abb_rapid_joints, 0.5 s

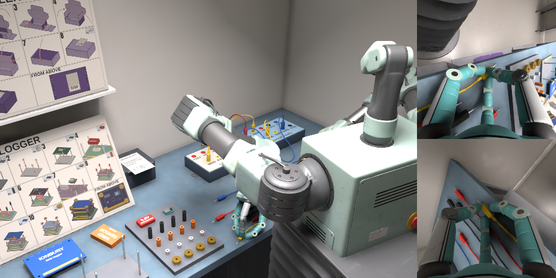R joints 95 41 -129 123 102 -122 26, 421 -362 16, 16 -65 -74, -18 72 -67, 20, tips 0 -19 146, 17 5 145, -17 5 145. L joints 96 10 -128 110 144 -101 70, 294 154 14, -42 52 -75, -47 58 66, 7, tips 0 9 143, 12 -4 143, -12 -3 144. Torso joints 367. Base. Camera -603 701 910, 78 -38 -49, -44 -90 0
T_ROB_R: MoveAbsJ [95.0,40.7,-129.2,122.5,101.6,-121.8,26.1], vmax, fine, tool0;
T_ROB_R: g_MoveTo 20.2;
T_ROB_R: Set_thumb [0.0,-18.9,146.4];
T_ROB_R: Set_index [17.2,5.5,145.3];
T_ROB_R: Set_middle [-16.6,5.2,145.4];
T_ROB_L: MoveAbsJ [96.0,9.7,-128.0,110.5,144.0,-100.9,69.9], vmax, fine, tool0;
T_ROB_L: g_MoveTo 6.7;
T_ROB_L: Set_thumb [0.0,9.5,142.5];
T_ROB_L: Set_index [11.9,-4.0,143.5];
T_ROB_L: Set_middle [-11.6,-2.9,143.9];
Set_torso [367.3];
Set_base [0.0,0.0,0.0];

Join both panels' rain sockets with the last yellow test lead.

T_ROB_R: MoveAbsJ [94.4,40.6,-129.2,122.2,101.1,-121.4,26.0], vmax, fine, tool0;
T_ROB_R: g_MoveTo 9.3;
T_ROB_R: Set_thumb [0.0,-13.0,146.6];
T_ROB_R: Set_index [11.7,6.3,146.2];
T_ROB_R: Set_middle [-12.0,6.9,146.3];
T_ROB_L: MoveAbsJ [95.8,9.6,-128.1,110.1,144.0,-101.0,69.7], vmax, fine, tool0;
T_ROB_L: g_MoveTo 0.0;
T_ROB_L: Set_thumb [0.0,5.9,140.5];
T_ROB_L: Set_index [0.7,-0.5,138.3];
T_ROB_L: Set_middle [0.8,0.2,137.7];
